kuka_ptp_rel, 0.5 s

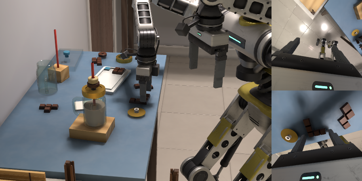R joints 115 31 -119 112 -75 69 109, 394 -107 31, 0 1 -100, -59 -81 -1, 77. L joints 149 47 -126 82 -55 107 -153, 420 320 296, 0 0 -100, 0 -100 0, 110. Torso joints 300. Base. Camera 966 1188 762, -34 -82 -45, -92 38 0

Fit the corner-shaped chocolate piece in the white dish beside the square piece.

R: PTP_REL {A1 -1.54, A2 -0.38, A3 -0.93, A4 -0.01, A5 -1.81, A6 -1.44, A7 0.69}
